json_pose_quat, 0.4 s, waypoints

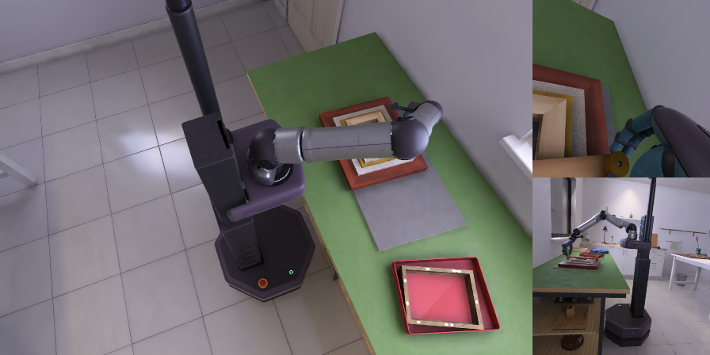R 651 78 916, -1 0 -100, 62 78 0, 21, tips 13 26 124, 24 62 125, 6 64 125, -10 41 57, -21 41 52. Base. Camera -83 -459 1989, 12 43 -90, 94 -35 -4
{"arm": {"position": [0.651, 0.078, 0.916], "rotation": [0.005, -0.329, -0.944, 0.000], "gripper": 0.021, "thumb": [0.013, 0.026, 0.124], "index": [0.024, 0.062, 0.125], "middle": [0.006, 0.064, 0.125], "ring": [-0.010, 0.041, 0.057], "little": [-0.021, 0.041, 0.052]}, "base": [0.000, 0.000, 0.000]}

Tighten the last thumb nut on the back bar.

{"arm": {"position": [0.649, 0.077, 0.914], "rotation": [0.003, -0.559, -0.829, 0.002], "gripper": 0.007, "thumb": [0.018, 0.043, 0.120], "index": [0.022, 0.052, 0.122], "middle": [0.006, 0.053, 0.121], "ring": [-0.011, 0.042, 0.057], "little": [-0.022, 0.042, 0.050]}, "base": [0.000, 0.000, -0.001]}
